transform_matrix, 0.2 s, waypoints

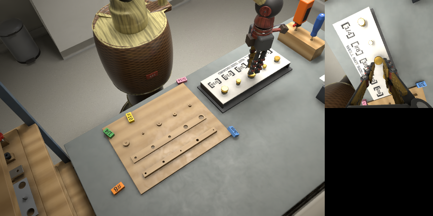R 494 330 104, 0 0 -100, 97 -24 0, 26. Base. Camera 1026 -256 891, -55 19 -81, 45 89 -9
matrix: 0.244 0.970 -0.001 0.494 0.970 -0.244 0.002 0.330 0.002 -0.002 -1.000 0.104; gripper: 0.026
base: 0.000 0.000 0.000

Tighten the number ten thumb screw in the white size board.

matrix: -0.197 0.980 -0.003 0.496 0.980 0.197 0.000 0.325 0.001 -0.003 -1.000 0.110
